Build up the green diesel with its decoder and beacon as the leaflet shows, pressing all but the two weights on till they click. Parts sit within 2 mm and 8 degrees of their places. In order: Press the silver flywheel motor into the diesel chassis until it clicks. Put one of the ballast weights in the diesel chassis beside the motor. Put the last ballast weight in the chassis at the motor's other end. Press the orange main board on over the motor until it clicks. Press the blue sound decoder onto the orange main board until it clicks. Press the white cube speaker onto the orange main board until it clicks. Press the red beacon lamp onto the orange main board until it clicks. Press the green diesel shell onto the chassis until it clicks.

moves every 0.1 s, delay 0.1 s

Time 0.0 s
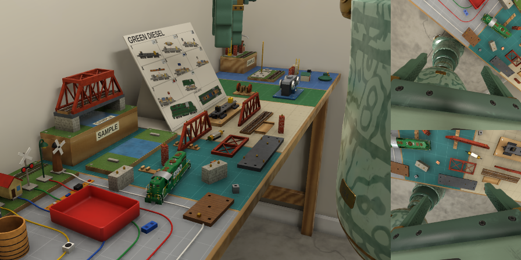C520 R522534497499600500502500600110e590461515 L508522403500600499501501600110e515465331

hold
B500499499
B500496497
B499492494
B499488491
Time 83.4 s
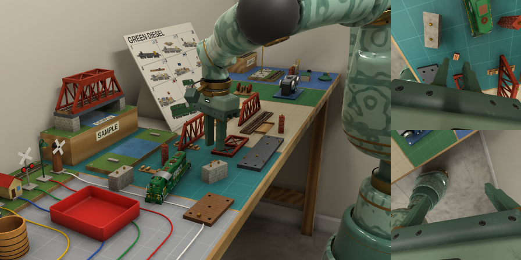C520 R644534627500600501565500576110e708461597 L511594475500600499439501579027e526512410

hold
L501499501
hold
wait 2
L500514501
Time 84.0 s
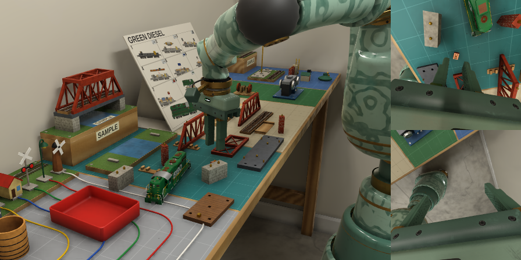C520 R644534627500600500565500576110e708461597 L512594475500600500439501580027e526512410

L500526501501500500500
L500524500
L501516500
L501509500
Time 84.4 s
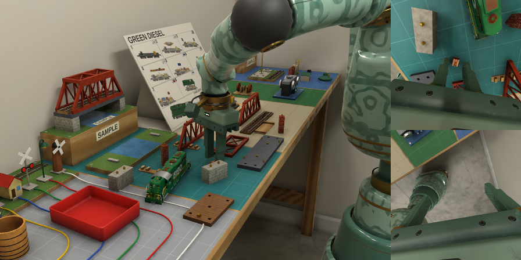C520 R644534627500600500565500576110e708461597 L511603475500600500439500580027e525515412

L500505500
hold
hold
L500499499500500501473
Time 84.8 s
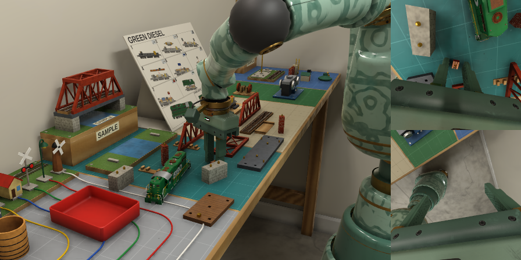C520 R644534627500600501565500576110e708461597 L511605475500600500439500580027e524516413

hold
L501500500
hold
hold
hold
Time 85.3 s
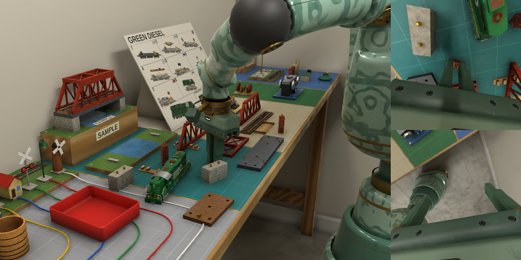C520 R644534627500600501565500576110e708461597 L512605475499600500439499580012e524516413

L500490500
L500478500500501500500
L501464502500507500500
L503455508500514500500
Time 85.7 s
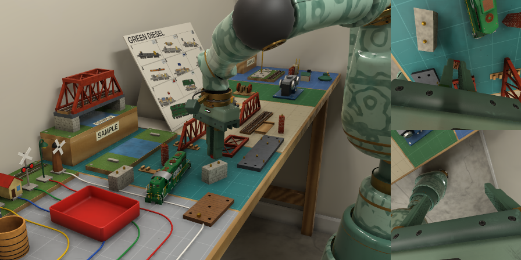C520 R644534627500600500565500576110e708461597 L512598476499600500441499581012e525514411

L505457524499523500500
L507467541499531500500
L509478553499536500500e470508542
L510487557500539500500e469505553
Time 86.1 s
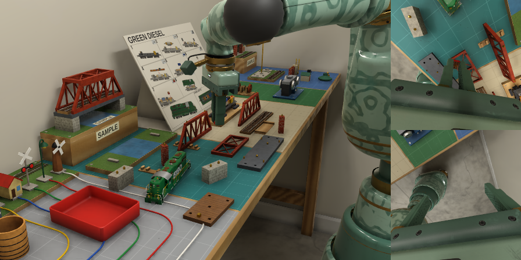C520 R644534627500600501565500576110e708461597 L514582489500600500476500597012e522513415

L510494556500540500500e474508554
L511497554500540500500e480511554
L511499552501540500500e485508552
L509499552501540500500e490509553
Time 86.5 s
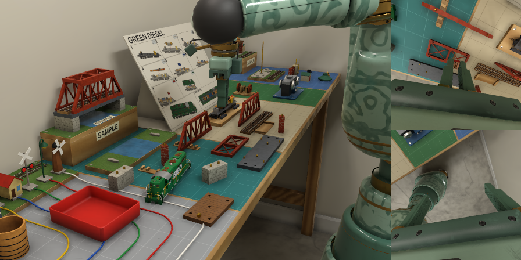C520 R644534627500600501565500576110e708461597 L518580513500600500536500593012e510517439

L509499551501540501500e494509551
L510500551501540501500e499510552
L509500551501540501500
L509500552501540500500
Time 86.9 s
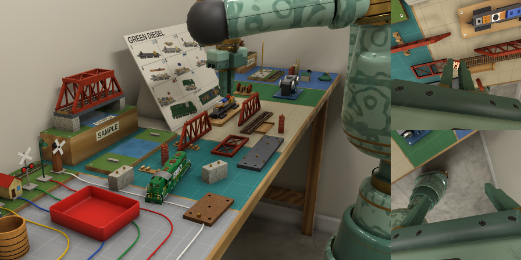C520 R644534627500600501565500576110e708461597 L522580536500600500583500555012e507521463

L510500554501540500500
L510500557501540501500
L510502558501538501500
L510505557501534501500
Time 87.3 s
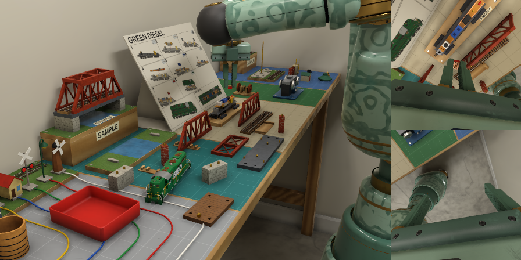C520 R644534627500600501565500576110e708461598 L526580561501600499600499497012e512524487

L509509554502530501500
L507514548502524501500
L505518533501513501500
L502518517
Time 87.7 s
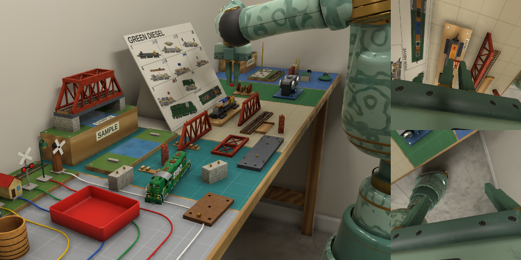C520 R644534627500600501565500576110e708461598 L530585583501600499590498457012e525528509

L499512506502500501500
hold
hold
hold
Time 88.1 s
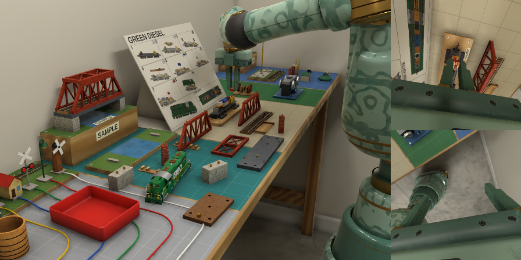C520 R644534627500600501565500576110e708461598 L530589586500600500590500456012e530531513

hold
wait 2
L499500499
hold
hold
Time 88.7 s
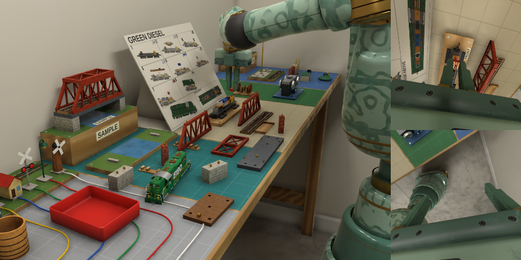C520 R644534627500600500565500576110e708461598 L530589585500600500590500456012e530531513

L500499499
hold
L500502500
L499508500
L500510500499500500500
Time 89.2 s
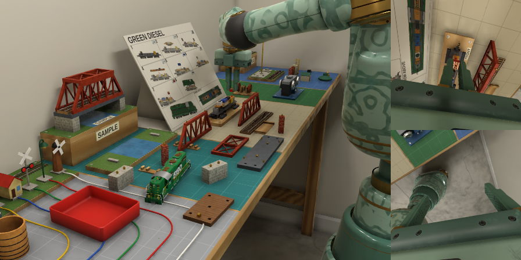C520 R644534627500600500565500576110e708461598 L530590585500600500590500456012e530531513

L501508500
L501505500
L500503500
L500503500
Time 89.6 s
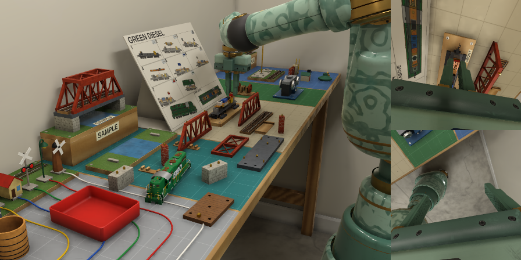C520 R644534627500600500565500576110e708461598 L530593586500600499590500456012e531532514

L500503500
L500502500
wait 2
L500506499
L500510499
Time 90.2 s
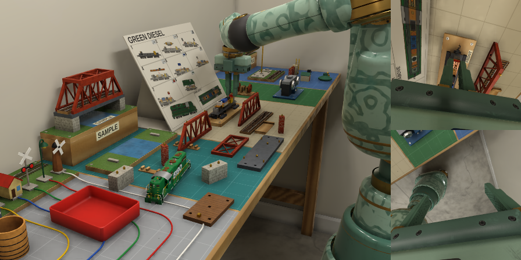C520 R644534627500600501565500576110e708461598 L530594586500600499590500456012e531533514

L500512499
L500514499
hold
L499512499
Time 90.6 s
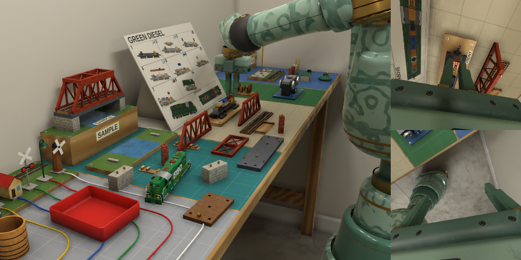C520 R645534627499600501565500576110e708461598 L530594586500600500590500456012e532533514

L499506499
L499501499
L500498499
L500496499
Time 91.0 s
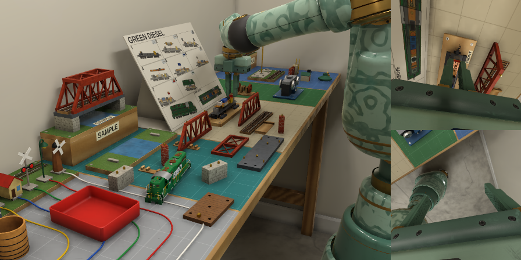C520 R644535627500600500565500576110e708461598 L530594586500600499590500456012e531533514

hold
hold
hold
L500500500
L501501499500500500515
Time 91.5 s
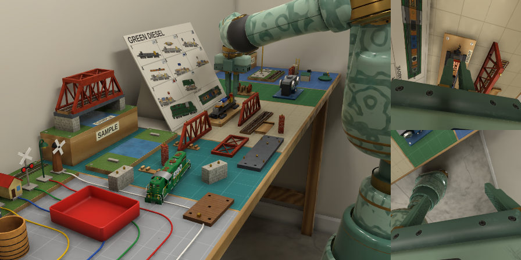C520 R644534627500600500565500576110e708461598 L530593586500600500590500456012e531533514

L501500499
hold
hold
hold
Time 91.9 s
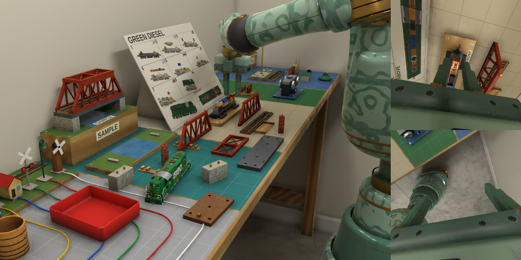C520 R644534627500600501565500576110e708461598 L530594585500600500590500456027e531533513

hold
hold
hold
L501500500
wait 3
L499490497500500500510
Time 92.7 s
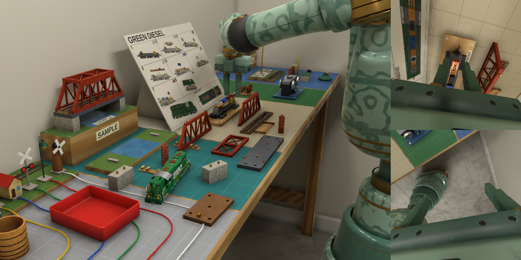C520 R644534627500600500565500576110e708461598 L530594586500600500590500456027e531533514

L498480492500499500500
L493473480500493500500
L488473466500486500500
L484478453499477500500
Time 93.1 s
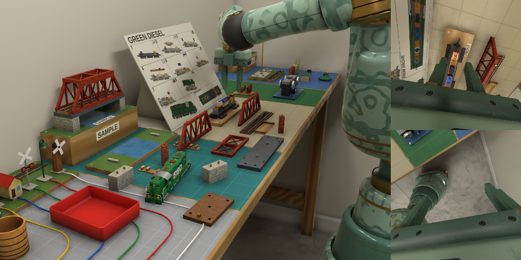C520 R644535627500600500565500576110e708461598 L529586582500600500592500460037e526530509

L482486446499469499500
L482493444499464499500
L481498443499461499500
L481499445499460499500
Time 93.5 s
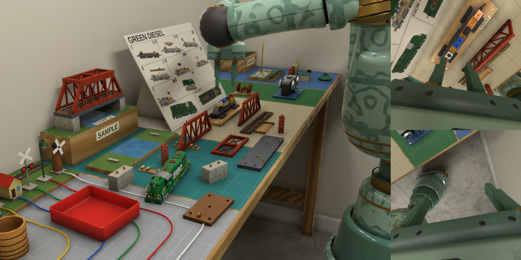C520 R644534627500600500565500576110e708461598 L521580560500600500600500502037e512525488

L483500447500460498500
L483500449500460498500
L483500450499459499500
L484500451499459499500
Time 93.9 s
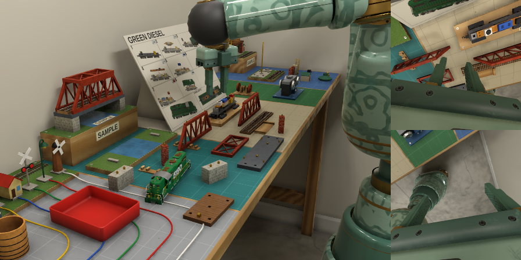C520 R644534627500600500565500576110e708461598 L514579536500600501581499559037e507521464

L484500452499459499500
L484500453499460499500
L484500453500460499500
L484501453500460500500
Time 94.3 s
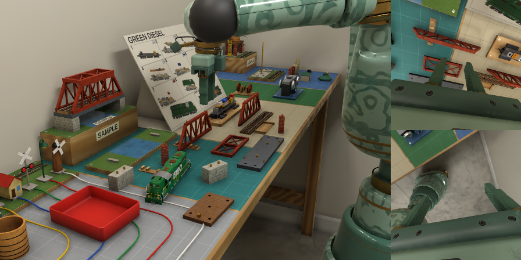C520 R644534627500600500565500576110e708461598 L507579515500600500531499595037e509517443

L484501453499461500500
L483500451499460499500
L483500450500460499500
L482500448500461500500
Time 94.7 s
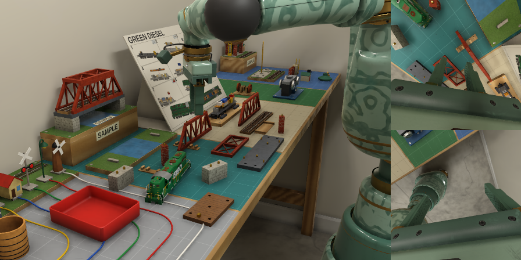C520 R644534627500600500565500576110e708461598 L500579494500600500470500596037e516513424

L481500446500461500500
L480502445500462500500
L481505445500465500500
L482511449500470500500
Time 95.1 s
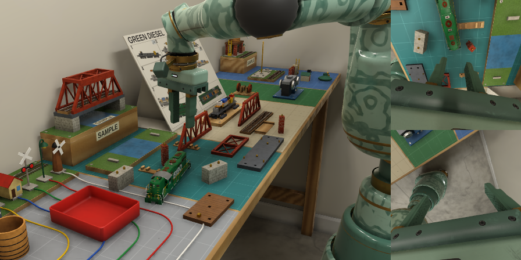C520 R644534627500600500565500576110e708461598 L492580470500600501422499562037e527510409

L484516456500477500500
L490518470499487500500
L495518484499496500500
L498511494
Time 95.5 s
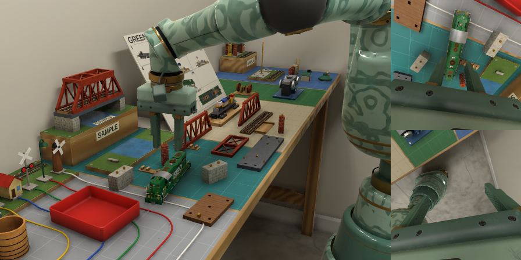C520 R644534627500600501565500576110e708461598 L485586451500600500405500531037e534507402

hold
hold
hold
hold
hold
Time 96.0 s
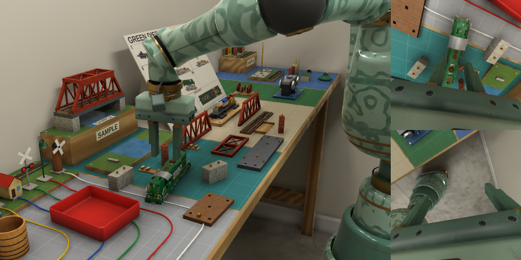C520 R644534627500600501565500576110e708461598 L485589450500600500405500531037e533508403

L500500501
hold
hold
L500499500
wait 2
L502510499
L504520498
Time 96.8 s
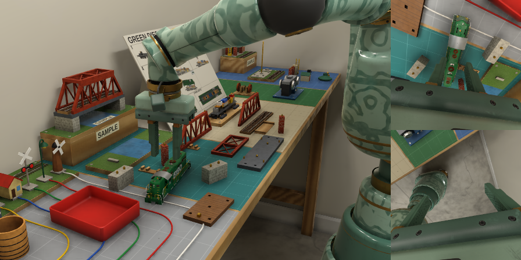C520 R644534627500600501565500576110e708461598 L485589450500600500405500531037e533508403

L503519498
L501514499
L500509500
L500505500
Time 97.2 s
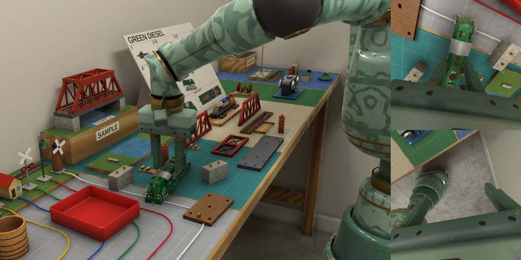C520 R644534627500600501565500576110e708461598 L486597449500600500405500531037e532509404

hold
hold
L501499499500500500495
hold
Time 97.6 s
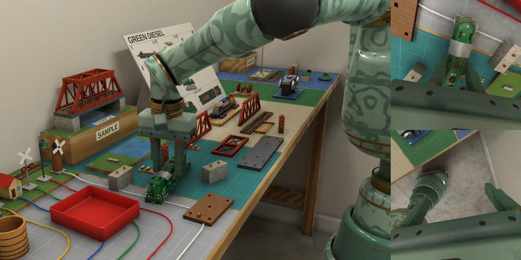C520 R644534627500600501565500576110e708461598 L486598449500600500405500531037e531509404

L500500500500500500495
hold
L500500500500500500495
hold
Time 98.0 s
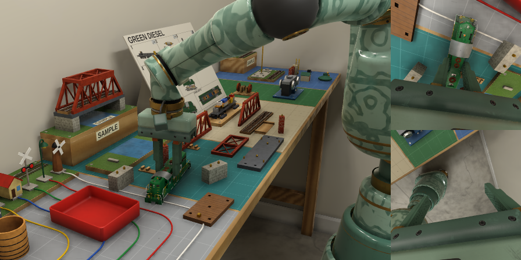C520 R644534627500600500565500576110e708461598 L486598449500600500405500531027e531509404

L500499500500500500495
hold
L500500500500500500495
hold
hold
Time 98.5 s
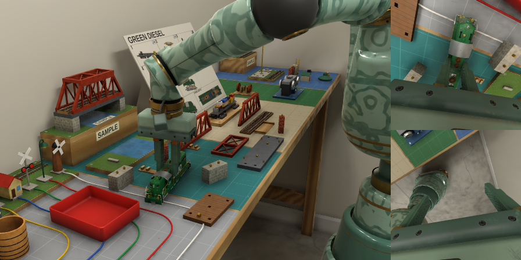C520 R644534627500600501565500576110e708461598 L486598449500600500405500531021e531509404

L500499500500500500504
hold
L500494500
L501484500
L502471503
L503459508
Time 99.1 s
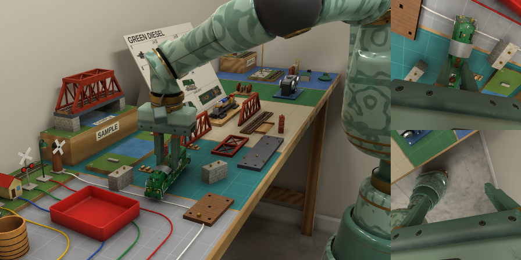C520 R644534627500600501565500576110e708461598 L486593449500600500405500531021e532508404

L506457521500508500500
L511466539500521499500
L514477552500532500500
L515487556500538500500
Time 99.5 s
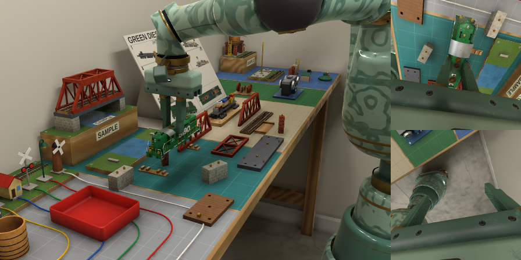C520 R644534627500600501565500576110e708461598 L489577462500600500414500550021e532507404

L514494555500540500500
L514497552500541500500e474507532
L514499549500541500500e476506534
L512499547500541501500
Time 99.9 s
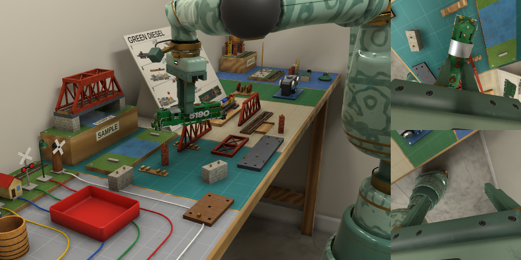C520 R644534627500600501565500576110e708461598 L495575486500600500459500591021e521511416

L512500545500540500500
L512499544501540500500
L512499543501541500500
L512499543500541501500
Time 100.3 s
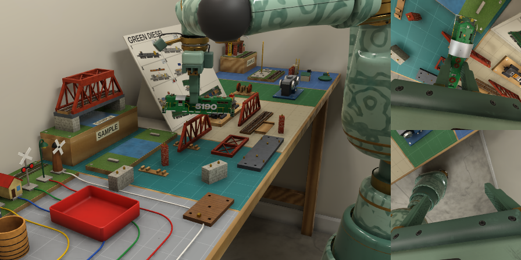C520 R644534627500600501565500576110e708461597 L500575506500600500520500598021e512515433

L512500543500541501500
L512500544500541500500
L512499544501541500500
L512499545501541501500
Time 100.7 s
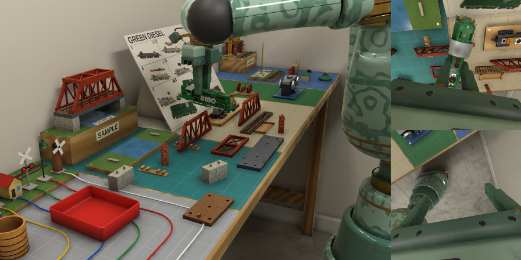C520 R644534627500600501565500576110e708461597 L505575525501600499574500567021e507518451

L512499547501541501500
L513499549501541501500
L513500551501541501500
L514501554501540501500
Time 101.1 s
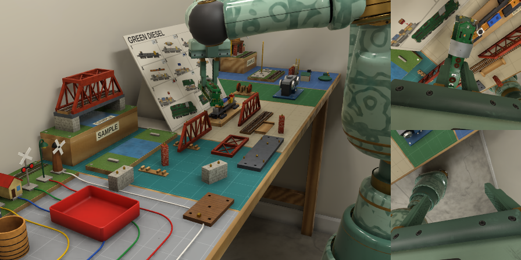C520 R644534627500600501565500576110e708461597 L510575547501600500599499510021e508522472

L515504555501536501500
L514507553501530501500
L511510543501521501500
L507514528501509501500
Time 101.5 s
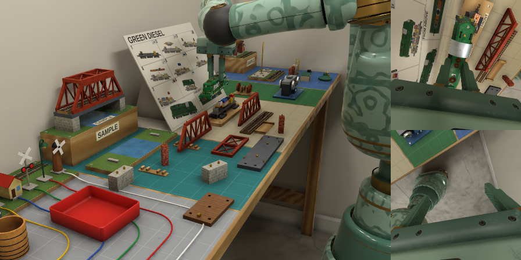C520 R644534627500600501565500576110e708461597 L516577570501600499592499460021e516526496

L503512515
hold
hold
L499500499500500500500
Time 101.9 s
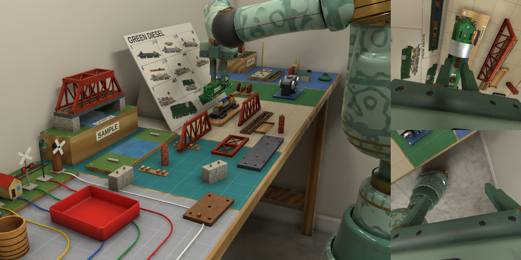C520 R644534627500600501565500576110e708461597 L518581576500600500590500456021e521528504

hold
hold
L511502493
L521504487499500500500
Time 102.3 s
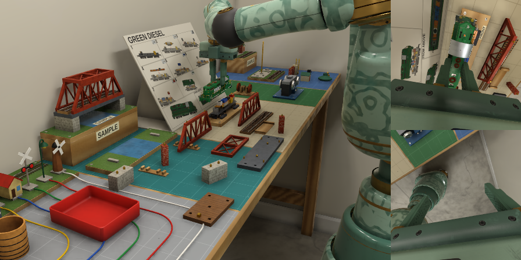C520 R644534627500600500565500576110e708461597 L518582576500600500590500456021e521528504

L516505490
L506505496
L501508500
L500510500
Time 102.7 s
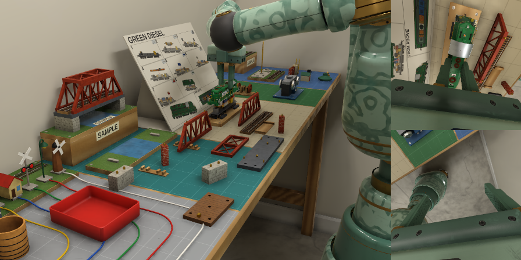C520 R644534627500600500565500576110e708461597 L524584572500600499590499456021e520530501

L500510500
L500510500
L500509500
L500509500
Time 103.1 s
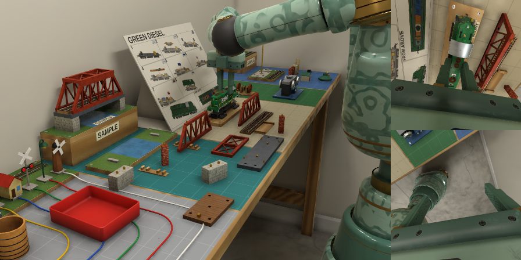C520 R644534627500600500565500576110e708461597 L524589573500600499590499456021e521533501

L500507500
L500506499
L500505499
L500504500
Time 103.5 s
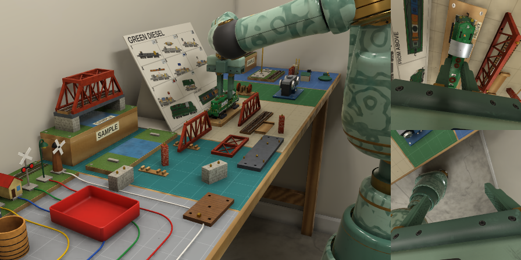C520 R644534627500600500565500576110e708461597 L523592572500600499590499456021e522535501

L500502500
L500503500
hold
hold
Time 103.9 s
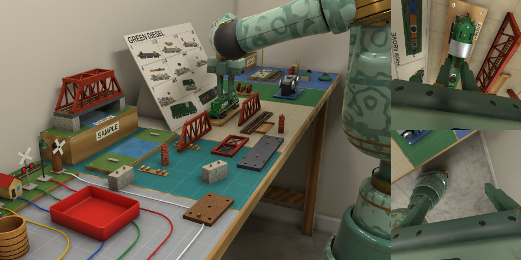C520 R644534627500600501565500576110e708461597 L524593573500600498590499456021e522535502

L500506499
L500510499
L500512499
L500514499
hold
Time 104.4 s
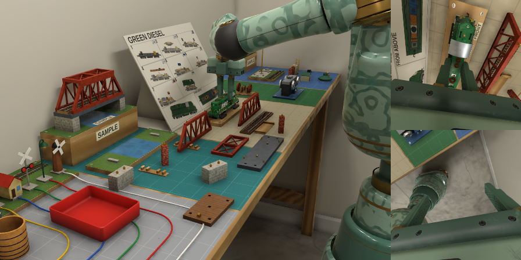C520 R645534627499600501565500576110e708461597 L524593573500600499590500456021e522535501

L500512499
L499507499
L499502499
L499500499
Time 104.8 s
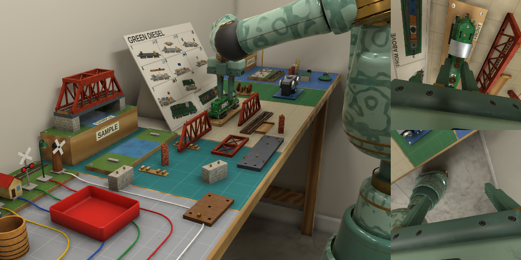C520 R645535627500600501565500576110e708461597 L524594573500600499590500456021e522536501

hold
hold
L500500499
hold
